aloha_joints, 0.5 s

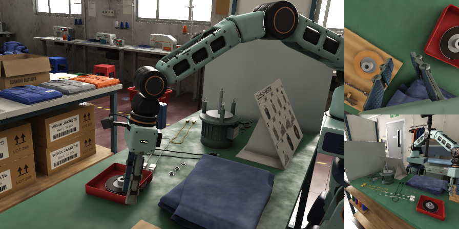R joints -48 64 5 57 -6 51 6, 482 536 99, 11 12 -99, 74 -68 0, 47. Torso joints 439. Base. Camera 64 1067 520, 48 -82 -31, -86 -51 5
[-0.834, 1.112, 0.082, 0.992, -0.105, 0.882, 0.099, 0.34, 0.439, 0.000, 0.000, 0.000]

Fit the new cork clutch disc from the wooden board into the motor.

[-0.992, 1.166, 0.104, 0.885, -0.133, 0.920, 0.129, 0.34, 0.439, 0.000, 0.000, 0.000]
